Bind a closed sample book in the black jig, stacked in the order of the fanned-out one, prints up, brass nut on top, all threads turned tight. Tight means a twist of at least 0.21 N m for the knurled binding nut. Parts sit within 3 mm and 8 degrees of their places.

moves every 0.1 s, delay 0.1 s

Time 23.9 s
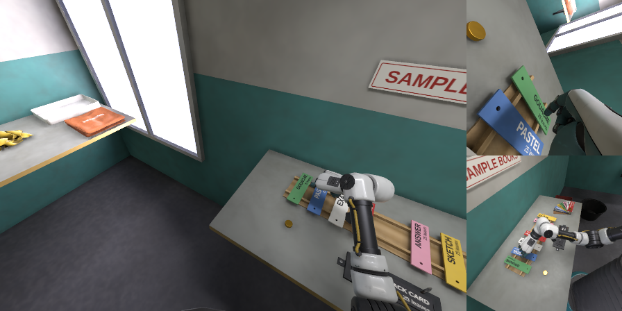C541 R584645366528586544417499555047t515505624i515589626m506544574r490540566l479539560e568623261

hold
R498498499
hold
R499504500t500505500i500496500
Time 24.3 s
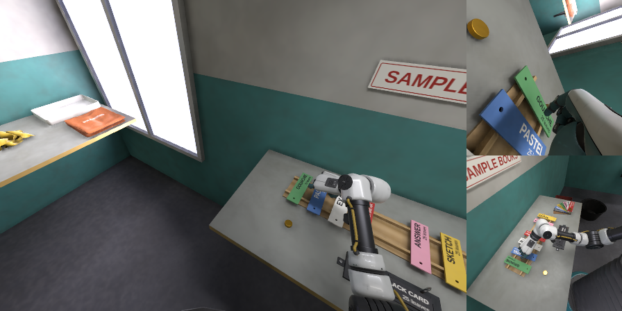C540 R584646366527586544416498555047t515505624i515589626m506544574r490540566l479539560e567623262

R499516499
R499524499t500505500i500496500
R498524499t500504500i500496500
R499517499500500500500t500504500i500496500
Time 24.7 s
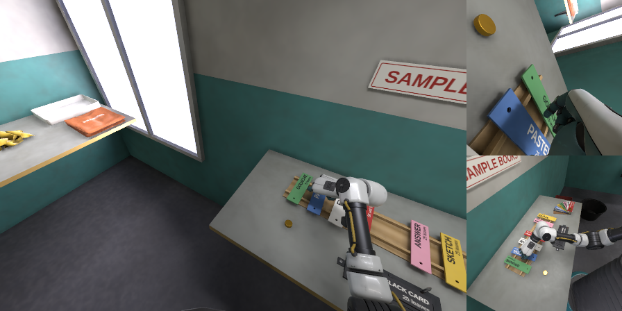C540 R584652366527586544416498555040t515509624i515585626m506544574r490540566l479539560e566623261

Rt500504500i500496500
R499500499t500503500i500495500
Rt500503500i500495500
Rt500503500i500495500
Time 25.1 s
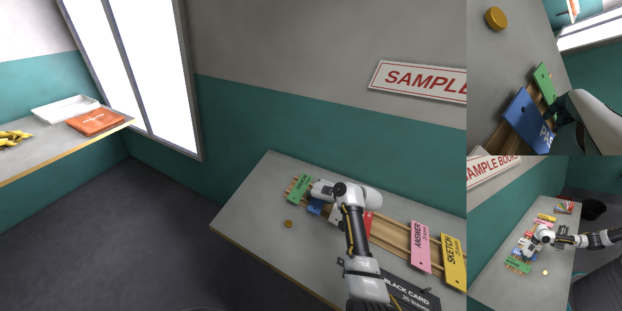C540 R584657366527586544416498555034t515513624i515580626m506544574r490540566l479539560e566624260

Rt500504500i500494500
Rt500501500i500498500
Rt501508500i501492499m500500499r500500498l500500499
Rt502515498i502486497m500500497r500500497l500500497
Rt502518497i502483496l501500497
Rt502519496i502482496m500500497r500500497
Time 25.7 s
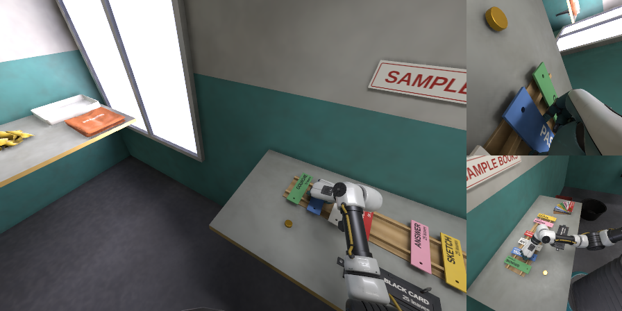C540 R584657366527586544416498555029t515516625i515576625m506544573r490540565l478539559e565624261

Rm500500497r500500497l501501498
Rt501518497m500500497l501500498
Rm500500497r500500497l500500498
Rm500500497l500500498
Rm500500497r500501497l500500498
R499497498
